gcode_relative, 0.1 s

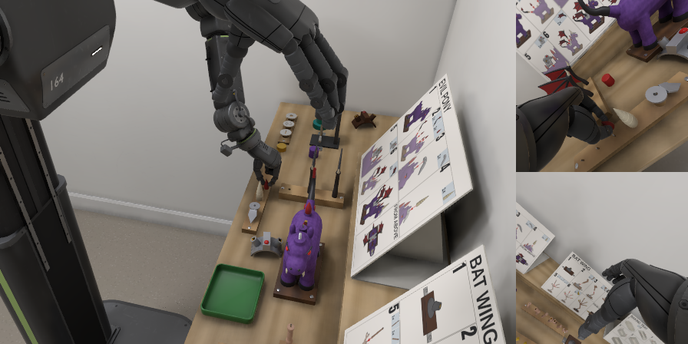R 490 -241 603, 0 0 -100, 100 0 0, 81, tips 13 -10 103, 18 89 104, 3 90 105, -11 90 102, -24 88 86. L 376 310 48, 0 0 -100, -100 0 0, 2, tips 13 -28 104, 14 -48 105, 6 -38 54, -8 -35 49, -18 -34 44. Base. Camera 555 -587 796, -17 77 -62, 97 23 2

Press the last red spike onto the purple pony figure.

T2 G91 G1 X6.3 Y-13.8 Z12.6 A0.0 B0.0 C0.0 S0.0
